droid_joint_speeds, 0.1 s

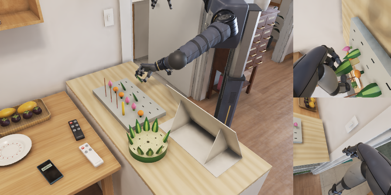R joints 145 56 -112 136 92 -78 78, 402 -181 455, 0 0 -100, 100 0 0, 96, tips 15 -12 123, 21 106 124, 4 106 125, -13 107 122, -28 104 102. L joints 70 39 -119 114 -12 -82 48, 528 195 122, 59 62 -51, -73 69 -1, 17, tips 17 -24 106, 17 -69 107, 6 -44 68, -10 -41 60, -22 -40 54. Torso joints 821. Base. Camera 412 1485 959, 4 -80 -60, -100 -6 2

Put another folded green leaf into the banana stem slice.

[0.00, 0.00, 0.00, 0.00, 0.00, 0.00, -0.01, 0.00, 0.000, 0.000, 0.000, 0.000, 0.000, 0.000, 0.000, 0.000, 0.000, 0.000, 0.000, 0.000, 0.000, 0.000, 0.000, -0.09, -0.05, -0.24, -0.35, -0.65, 0.13, -0.01, 0.85, 0.000, 0.000, 0.000, 0.000, 0.000, 0.000, 0.000, 0.000, 0.000, 0.000, 0.000, 0.000, 0.000, 0.000, 0.000, -0.001, 0.000, 0.000, 0.00]
